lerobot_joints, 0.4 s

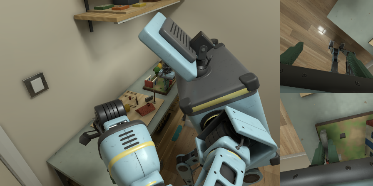R joints 107 122 -93 138 -96 77 131, 216 -491 58, 0 0 -100, 91 -41 0, 10. L joints 145 64 -94 120 110 -101 58, 408 301 244, -1 0 -100, 0 -100 0, 110. Torso joints 379. Base. Camera 290 624 741, 10 -82 -56, -100 -9 -4
{"right_j1.pos": 107.3, "right_j2.pos": 121.8, "right_j3.pos": -93.0, "right_j4.pos": 138.4, "right_j5.pos": -95.5, "right_j6.pos": 76.9, "right_j7.pos": 131.3, "right_grip.pos": 9, "left_j1.pos": 144.8, "left_j2.pos": 64.1, "left_j3.pos": -93.7, "left_j4.pos": 120.1, "left_j5.pos": 110.0, "left_j6.pos": -101.5, "left_j7.pos": 57.7, "left_grip.pos": 100, "t1.pos": 379.2, "forward.pos": 0.0, "left.pos": 0.0, "turn_left.pos": 0.0}

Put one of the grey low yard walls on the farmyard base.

{"right_j1.pos": 107.2, "right_j2.pos": 122.2, "right_j3.pos": -93.2, "right_j4.pos": 138.4, "right_j5.pos": -95.7, "right_j6.pos": 76.6, "right_j7.pos": 131.3, "right_grip.pos": 0, "left_j1.pos": 144.9, "left_j2.pos": 64.1, "left_j3.pos": -93.7, "left_j4.pos": 120.1, "left_j5.pos": 110.0, "left_j6.pos": -101.5, "left_j7.pos": 57.7, "left_grip.pos": 100, "t1.pos": 379.2, "forward.pos": -0.1, "left.pos": 0.1, "turn_left.pos": 0.0}
